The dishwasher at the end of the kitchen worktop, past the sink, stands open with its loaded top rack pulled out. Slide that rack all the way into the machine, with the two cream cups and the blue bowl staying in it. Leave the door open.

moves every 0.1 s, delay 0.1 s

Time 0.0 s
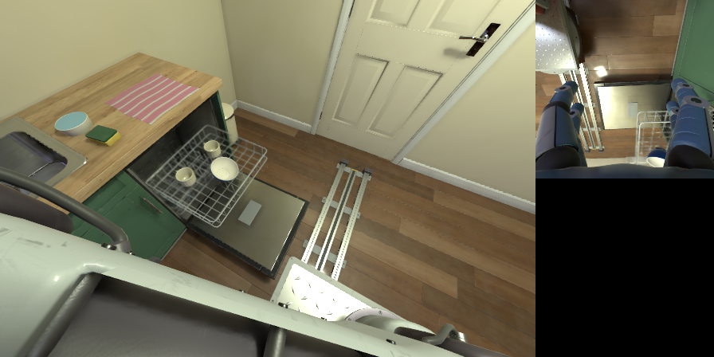C557 R418661257500600500413500549126t518426647i518574647m482574647r482426647e460514246

hold
B501500503
B505500511
B511500523
B517500535
B523499546
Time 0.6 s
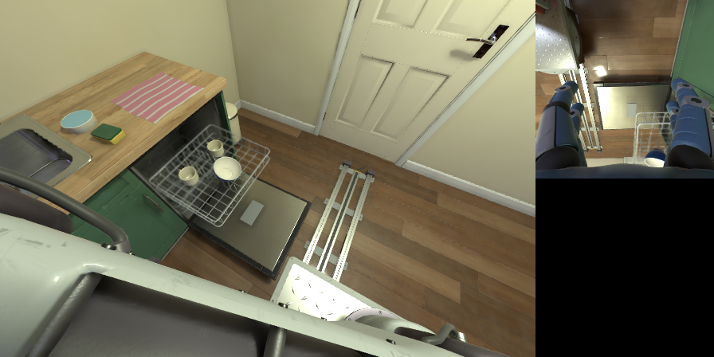C557 R418661257500600500413500549126t518426647i518574647m482574647r482426647e459514246

B527498556
B532497565
B535496572
B538494578
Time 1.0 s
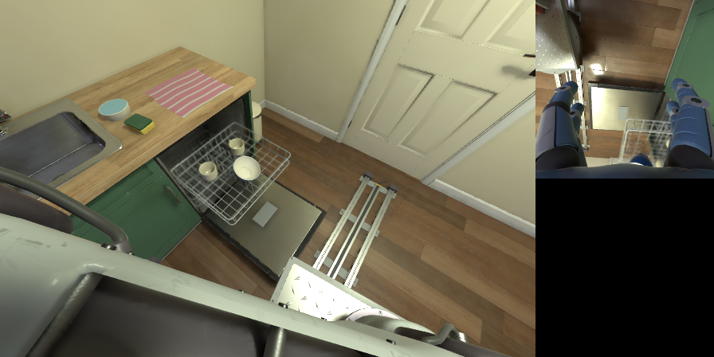C557 R418660257501600500413501549126t518426647i518574647m482574647r482426647e459514246

B540491581
B540487583
B540485583
B538484582
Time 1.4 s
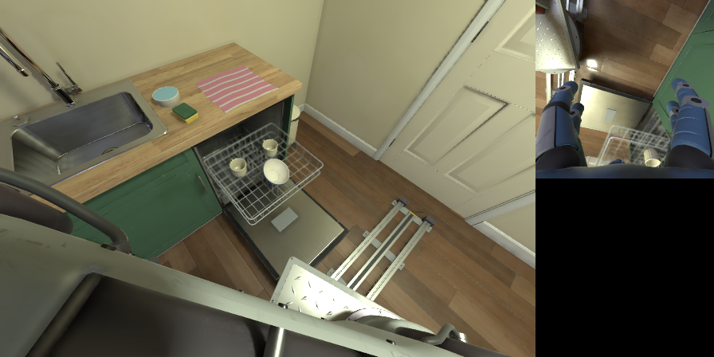C557 R418660257501600500413501549126t518426647i518574647m482574647r482426647e459514245

B535483579
B531482573
B527482566
B523483558
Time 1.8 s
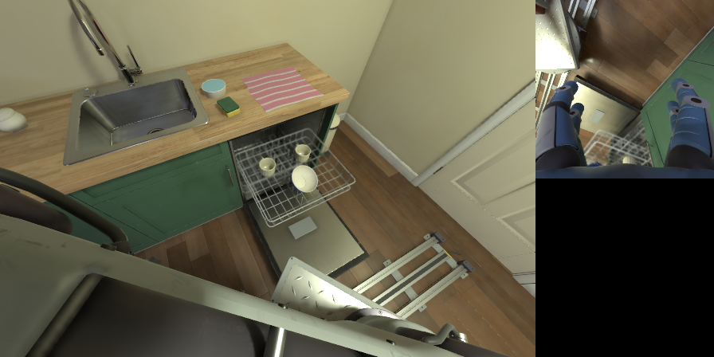C557 R418661257501600500413501549126t518426647i518574647m482574647r482426647e460514245

B518486549
B513488538
B509491527
B505495515
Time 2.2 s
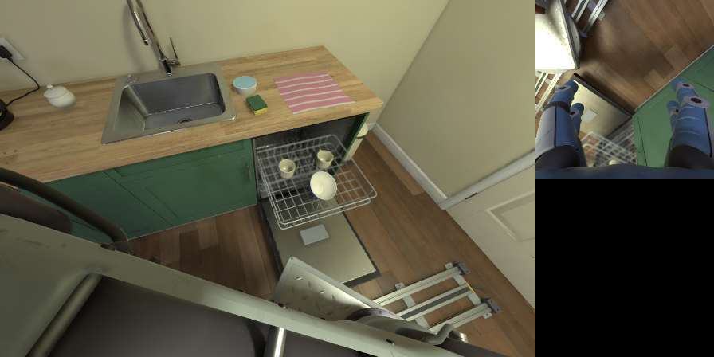C557 R418661257501600500413501549126t518426647i518574647m482574647r482426647e460514246

hold
hold
hold
hold
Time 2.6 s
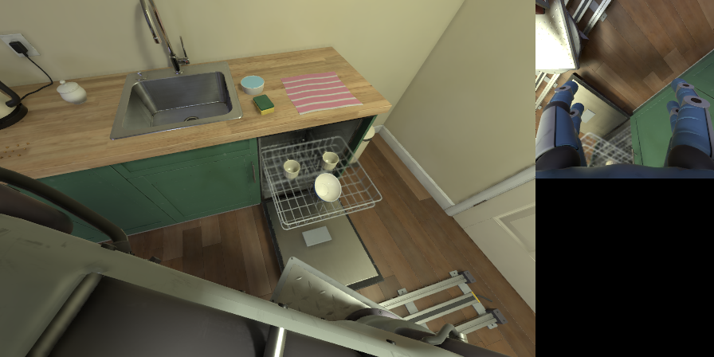C557 R418661257500600500413500549126t518426647i518574647m482574647r482426647e460514246

R509503509500500499500t500502500i500499500m500499500r500501500
R521506520500500498500t500505500i500495500m500495500r500505500
R535508532500499497500
R544506538501499497500t500504500i500496500m500496500r500504500
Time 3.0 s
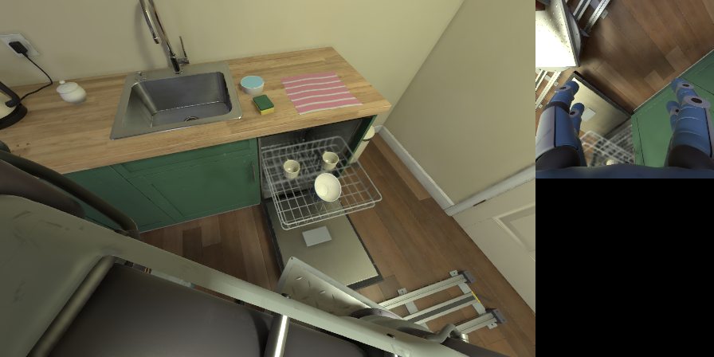C557 R424662263502600500413502549125t518430647i518570647m482570647r482430647e462514252

R551504541t500503500i500496500m500496500r500504500
R554502539t500503500i500496500m500496500r500504500
R556501537t500503500i500496500m500496500r500504500
R556500535501501499500t500503500i500496500m500496500r500504500
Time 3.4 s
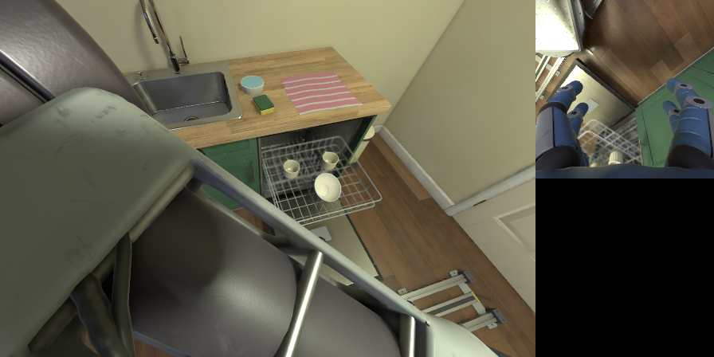C557 R445664279504600500412504548115t518434647i518565647m482565647r482435647e470511266

R558498533501502500500t500503500i500496500m500496500r500504500
R559497531501503502500t500503500i500496500m500496500r500504500
R561497528501504503500t500503500i500496500m500496500r500504500
R557498525501504503500t500503500i500496500m500496500r500504500
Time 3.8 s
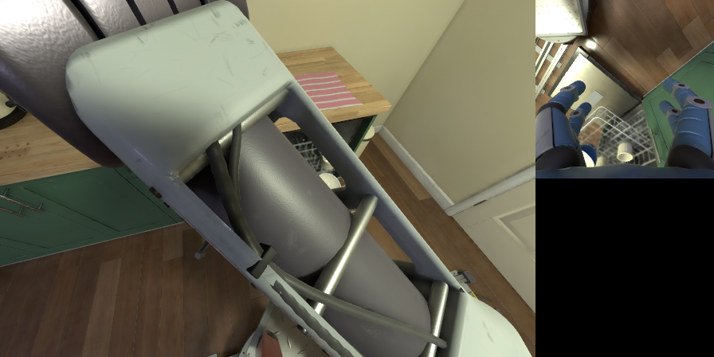C557 R469663292502600501414501551106t518438647i518560647m482560647r482440647e484507280

R541499517501503502500t500503500i500496500m500496500r500504500
R521499510501502502500t500503500i500496500m500496500r500504500
R509499505500502501500t500503500i500496500m500496500r500504500
R508499504t500503500i500496500m500496500r500504500
